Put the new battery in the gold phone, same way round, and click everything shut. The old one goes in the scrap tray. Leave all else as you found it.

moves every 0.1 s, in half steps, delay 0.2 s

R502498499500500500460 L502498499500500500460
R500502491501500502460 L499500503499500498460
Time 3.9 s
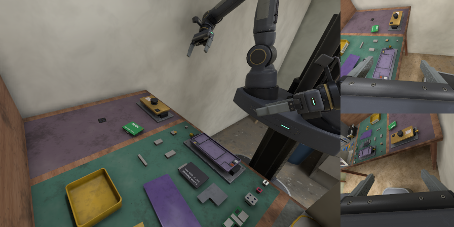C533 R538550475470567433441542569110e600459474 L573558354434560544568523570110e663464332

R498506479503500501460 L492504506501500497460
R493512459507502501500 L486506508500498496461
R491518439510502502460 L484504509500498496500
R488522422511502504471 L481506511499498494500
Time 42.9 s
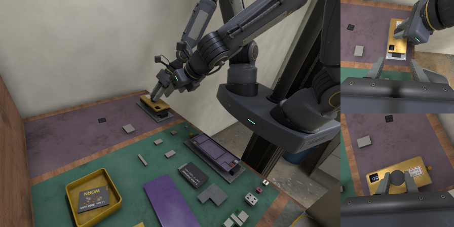C533 R487589416448583478461500592032e546470448 L508569392463581546578500562060e587469362

R503500501
R504506499
R503510498
R502512499
R501514502
R503514501
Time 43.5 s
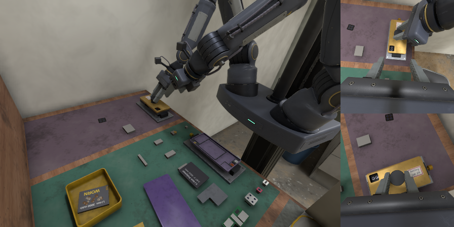C533 R487591415448583478460500592032e544471448 L508569392463581546578500562060e587469362

R502516499
R503518501
R503522501
hold
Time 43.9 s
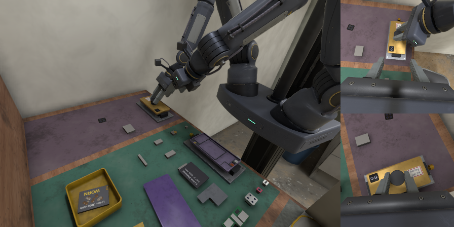C533 R487593416448582478461500592032e542473449 L508569392463581546578500562060e587468362

hold
R503512501
R503504501
R503500501
R503496501
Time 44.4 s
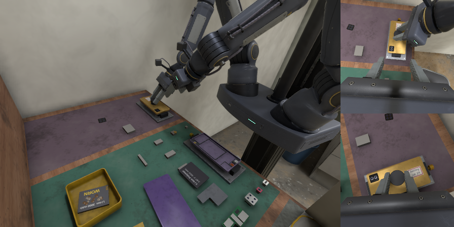C533 R487593416447582478461500592032e542473450 L508569392463581546578500562060e587469362

hold
R503494501
hold
hold
R502494499500502500528
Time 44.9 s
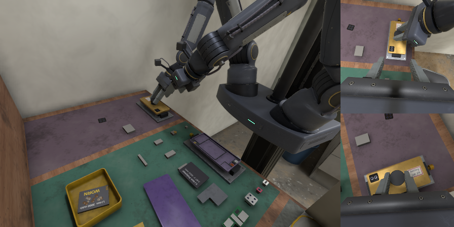C533 R487593416448583478461500592032e542473449 L508569392463581546578500562060e587469362

hold
hold
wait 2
R504500502502500499500
hold
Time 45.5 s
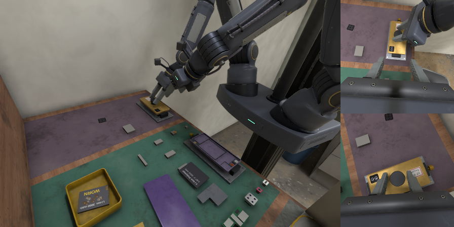C533 R487592415448582478461500592050e543472449 L508569392463581546578500562060e587468362

R503500501
R503492501
R503478501
R506456501
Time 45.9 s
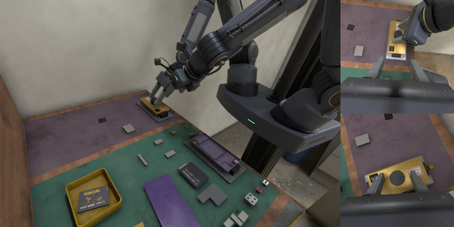C533 R487592416448583479461499592060e544472448 L508569392463581546578500562060e587469362

R511436502
R518426505
R524424508
R522436507
